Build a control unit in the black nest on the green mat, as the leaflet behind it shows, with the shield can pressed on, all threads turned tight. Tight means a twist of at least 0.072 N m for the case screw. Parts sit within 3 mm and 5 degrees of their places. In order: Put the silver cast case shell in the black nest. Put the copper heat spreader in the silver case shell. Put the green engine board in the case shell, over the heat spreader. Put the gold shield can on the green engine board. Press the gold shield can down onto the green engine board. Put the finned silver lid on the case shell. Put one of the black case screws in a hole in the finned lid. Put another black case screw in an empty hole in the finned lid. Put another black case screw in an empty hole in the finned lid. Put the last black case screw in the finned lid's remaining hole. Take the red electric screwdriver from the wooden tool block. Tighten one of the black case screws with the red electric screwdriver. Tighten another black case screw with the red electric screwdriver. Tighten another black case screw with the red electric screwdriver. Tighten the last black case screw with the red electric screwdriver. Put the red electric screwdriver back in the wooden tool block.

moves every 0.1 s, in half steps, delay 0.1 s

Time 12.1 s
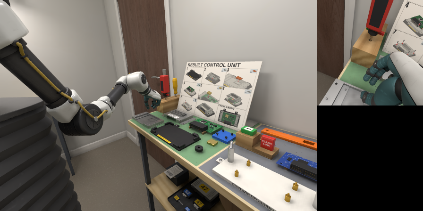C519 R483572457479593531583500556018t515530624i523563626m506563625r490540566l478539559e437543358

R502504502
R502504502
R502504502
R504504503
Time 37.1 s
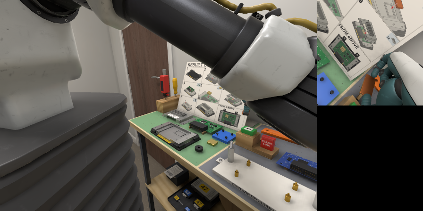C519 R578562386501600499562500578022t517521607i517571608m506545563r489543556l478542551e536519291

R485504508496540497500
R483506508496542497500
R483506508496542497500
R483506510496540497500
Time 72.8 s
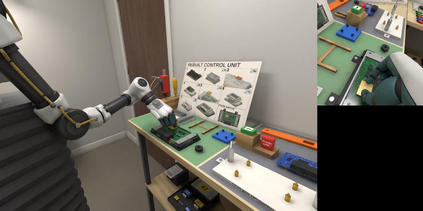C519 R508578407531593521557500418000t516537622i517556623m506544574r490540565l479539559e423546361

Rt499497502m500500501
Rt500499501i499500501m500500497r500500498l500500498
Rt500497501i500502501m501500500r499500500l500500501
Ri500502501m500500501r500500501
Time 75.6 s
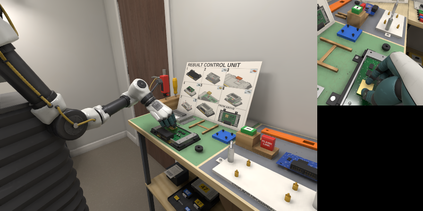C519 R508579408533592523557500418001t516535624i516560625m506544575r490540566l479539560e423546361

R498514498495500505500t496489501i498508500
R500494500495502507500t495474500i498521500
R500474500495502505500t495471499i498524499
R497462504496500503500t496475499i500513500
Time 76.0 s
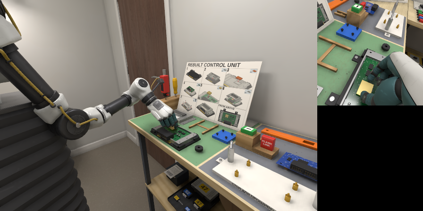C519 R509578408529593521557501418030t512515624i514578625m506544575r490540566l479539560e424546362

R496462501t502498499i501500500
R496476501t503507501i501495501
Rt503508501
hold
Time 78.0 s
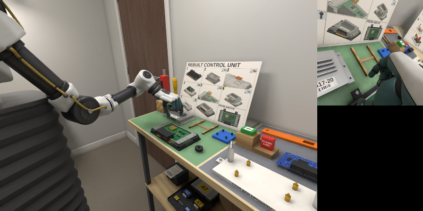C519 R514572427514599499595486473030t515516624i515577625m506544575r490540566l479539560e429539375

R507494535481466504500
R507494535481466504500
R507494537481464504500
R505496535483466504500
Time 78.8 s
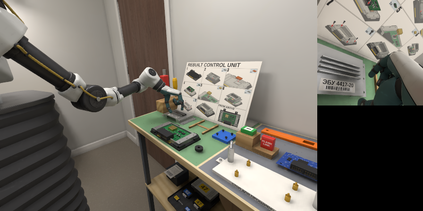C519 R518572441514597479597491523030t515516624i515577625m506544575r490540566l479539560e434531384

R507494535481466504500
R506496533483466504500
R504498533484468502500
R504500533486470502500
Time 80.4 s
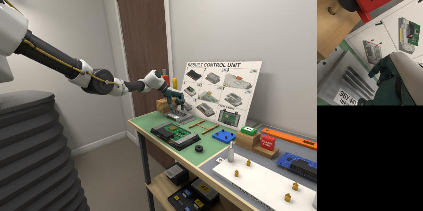C519 R521579452520593469583501556030t515516624i515577625m506544575r490540566l479539560e440520393

R498512500
R498506500
hold
hold
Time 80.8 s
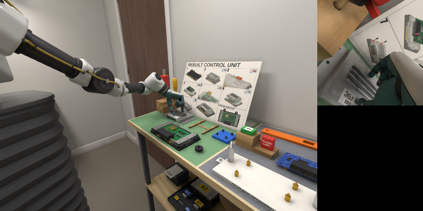C519 R521581452521593469583500556029t515516624i515577625m506544575r490540566l479539560e440519394

Rt500504500i500494500
Rt500510500i500488500
Rt500510500i500487500
Rt500510500i500494500
Rt500505499i501492498
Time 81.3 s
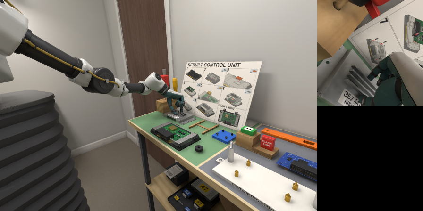C519 R521581452521593469583500556017t515524625i515568626m506544574r490540566l479539560e440519394

Rt502521494i504477492m500500497r500500498l500500498
Rt504534486i507465484r500500497
Rt503527491i505472489m500500497r500500497l501500497
Rt502518495i503481494m500500497r500500497
R496498499t502517495i503482494m500500497r500500497l501500497
Rt501521493i502477492m500500497r500500497
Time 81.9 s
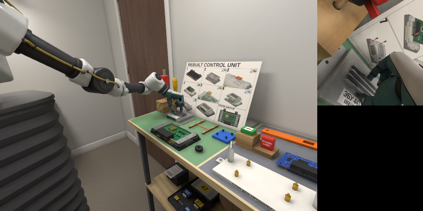C519 R521581452521593469583500556015t516525624i516566625m506544571r490540563l479539557e440519394

Rt502520494i503480493m500500497r500500497l500500498
Rt502524492i504476491m500500497r500500497l500500498
Rt502520495i504480494m500500497l500500498
Rt502524493i504476492m500500497r500501498l500501498
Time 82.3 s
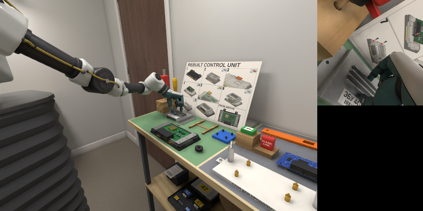C519 R521581452521593469583500556016t515524624i515566625m506544566r491540559l479540554e440519394

Rt502520494i503480493m500500497l500501498
R496492497t502527491i503474490m500501498r499501499
R496478497t502531489i504471488r499501499l500501499
R497458492t503529490i505472489
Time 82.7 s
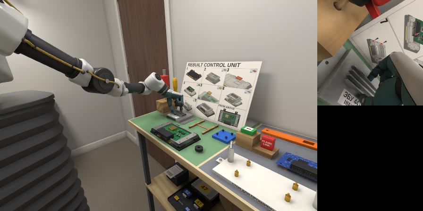C519 R521581452521593469583500556016t515524624i515566625m506544563r490541557l479541552e440519394

R494436481500500498500t502522494i504479493m500501499r500501499l500501499
R488436456t502517496i498482494r500501499
R481450431t505522494i498478492r500502499
R477470410t506528490i502472488
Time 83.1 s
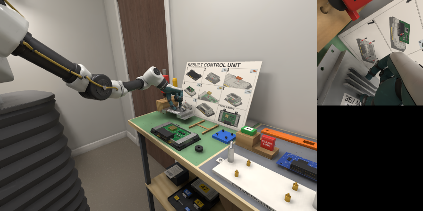C519 R520572448521593469583500556017t514524624i518566626m506545562r490542556l478542551e437526389

R477482398t505533488i504469487m500500501
R476490392t504536485i505466484
R474494390t503539483i507463481
R474496394
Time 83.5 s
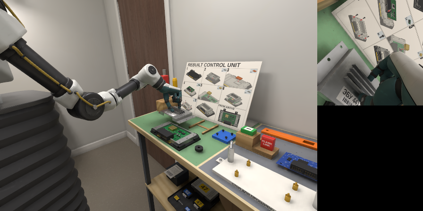C519 R515568426521593469583500556016t517525624i515566625m506545563r490543556l478542550e431541368

R477496400
R481498415
R484502435
R488510456t502537484i506463482
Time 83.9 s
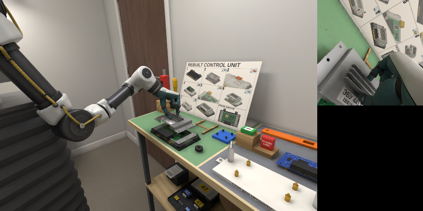C519 R511569408521593469583500556016t517525624i516566625m506546563r490543556l478542550e429547352

R492514471
R494512481t502536485i506464483
R495506489
R497500496t502535486i506465484
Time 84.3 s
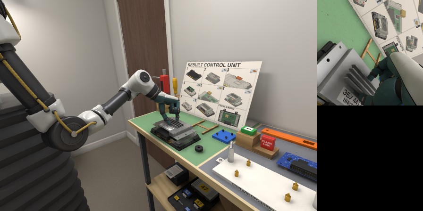C519 R510572402521593469583500556016t517525624i515566625m506546563r490543556l478542550e428547347

Rt501534486i506466484
Rt502533487i506467485
hold
hold
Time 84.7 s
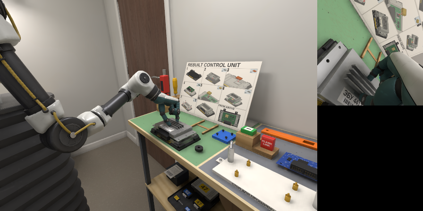C519 R510572402521593469583500556016t516525624i515566625m506546563r490543556l478542550e428548346

R498496502500498500500t502533487
R498500502500496500500
R500504502500496500500
R500508500
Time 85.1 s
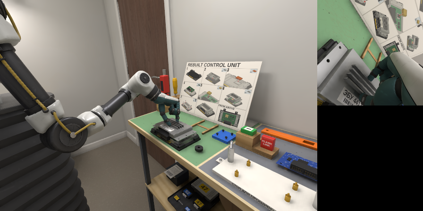C519 R510573402521593469582500557016t516525624i515566625m506546563r490543556l478542550e428548346

R498508500500498500500
R496506499
R496504501t502532488
hold
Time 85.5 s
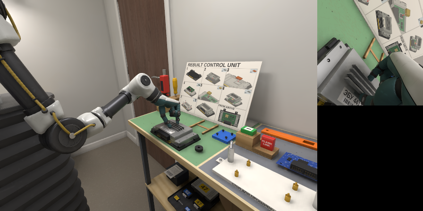C519 R510575402522593469581500558016t516525624i515566625m506546563r490543556l478542550e428548345

hold
R498500500
hold
Rt501528491i505472489
R498498500t500512497i502488497
R498496500t500499500i500501500
Rt500497500i500503500
Rt500496500i500504500
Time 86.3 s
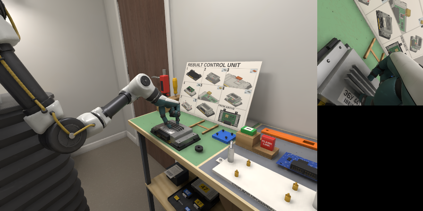C519 R510575402522593469581500558019t516523624i515568626m506546563r490543556l478542550e428548345

R498496500t500491500i500509500m500499504r500499504l500499503
Rt500494500i500510500m500498507
R498488500t499497500i500505500m500498507r500498507l501498506
R498478500m500500506l500499503
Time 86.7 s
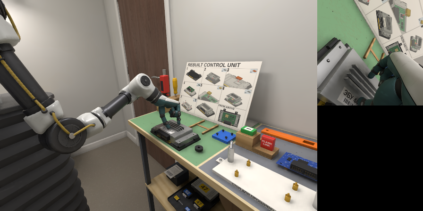C519 R510575402522593469581500558030t516516624i515578625m506544568r490542559l478541553e428548345

R498470502t500501500i500498500m500500504r500501503
R498470502t500501500m500500503r500500502l500500502
R498478502r500500502
R498488500r500499502
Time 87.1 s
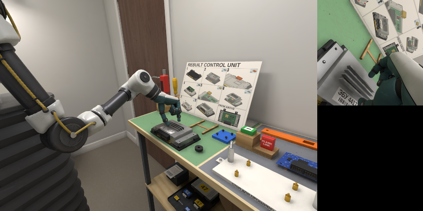C519 R510570402522593469581500558028t515517624i515577625m506543573r490541564l478540557e429547346

Rm500500501l501500502
Rr500499501
hold
Ri500501500
Rt500495501i500507501
Rt500485502i500517501
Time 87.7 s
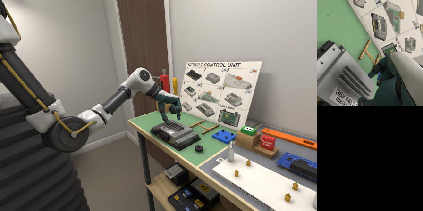C519 R510569402522593469581500558028t515517624i515577625m506543574r490540566l479540559e429547346

Rt500477500i500524499
Rt500477498i500521497
hold
hold
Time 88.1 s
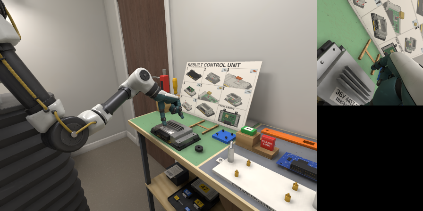C519 R510569402522593469581500558063t515494625i515601625m506543574r490540566l479540559e429547346

hold
hold
R506494499t500514502i500491502
R513492496502502498500t500516500i500489502
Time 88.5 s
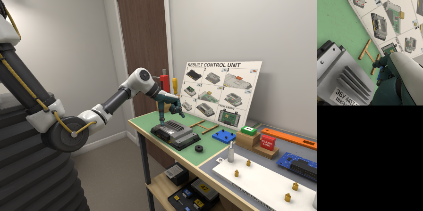C519 R510569402522593469581500558072t515488623i515606624m506543574r490540566l479540559e429547346

R519490494504502499500t500514498i500487501
R519490494t500509492i500489494
R525488493504502501500t501511484i500490489
R530486490506502501500t501510486i501489483
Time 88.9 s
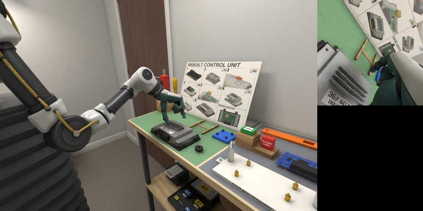C519 R514568401522593471582499557042t515508619i515587622m506543574r490540566l479540559e434546344

R538486489508502501500t501512490i502490488
R542486487508502501500t501511496i502490493
R544486488506504501500t501511499i501490499
R544490488506504501500t501509500i501488500
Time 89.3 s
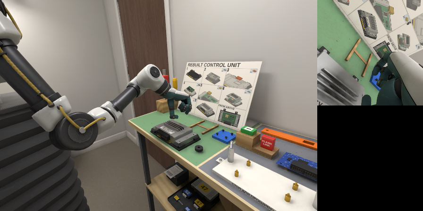C519 R522566398520595475583497556021t517523607i517573608m506543574r490540566l479540559e442543339

R544496488508504499500i501490500
R546502486508504499500i501495500
R546504486508504499500
R546506486508502501500t500500498i501494497m500500498r500500499l500500499
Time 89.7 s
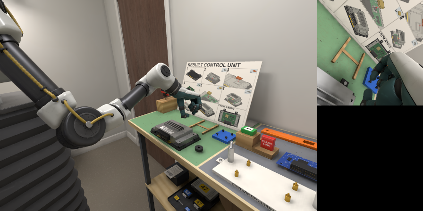C519 R531566396519596479585494553008t518530607i518563608m506543574r490540566l479540559e448539336

R544512486508502501500t500500499i500498500m499500500r500501500l500499500
R542516487508502501500t500502500r500501500
R540522487508504499500t500502500i500498500m500500501
R540522487506504499500t501510496i502490495m500500497r500500498l500501498
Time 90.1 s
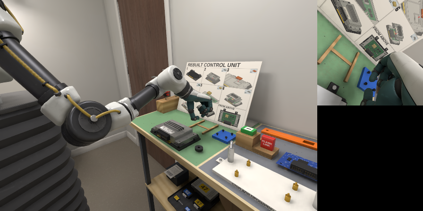C519 R539569394518597483585493552006t518531606i518560608m506543574r490541566l479539559e452536334

R534520490506502499500t500501500i500501500m500501500r500499500l500501500
R529516492506502499500m500500501l500500501
R523516493m500500502r500500501
R521516493502502500500
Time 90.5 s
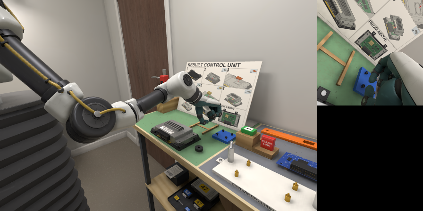C519 R547574391518598488586490549003t518534606i519560607m506543574r490540566l478539559e455534335

R519514494502500500500
R517512494
R513510496502500500500
R511510495502502500500
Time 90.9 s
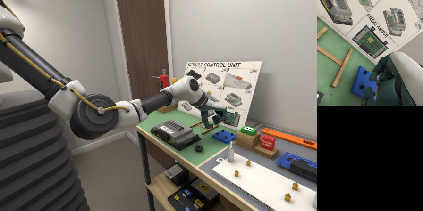C519 R551577390518598489587490549004t518533606i518561608m506543574r490540566l478539560e456533337

R508508497
R508508497
hold
hold
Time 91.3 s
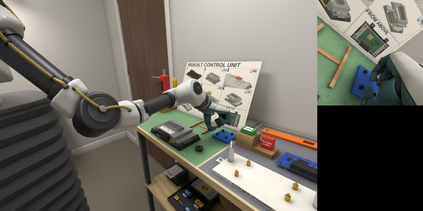C519 R554580389517598490587490548004t518533606i518561608m506543574r490540566l478539560e457533338

hold
R498506500
R498514502
R498516502
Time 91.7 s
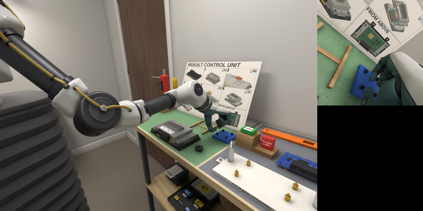C519 R554582390517598489587490548004t518533606i518561608m506543574r490540566l478539560e457533339

R498512502
R498512502
R498510502
hold
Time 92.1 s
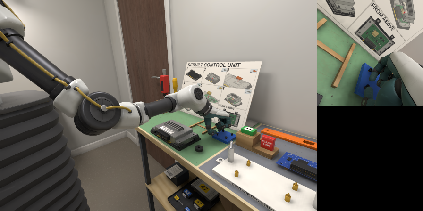C519 R554585390517598489587490548004t518533606i518561608m506543574r490540566l478539560e457533340

R498498500
hold
Rt500505500i500495500
hold
hold
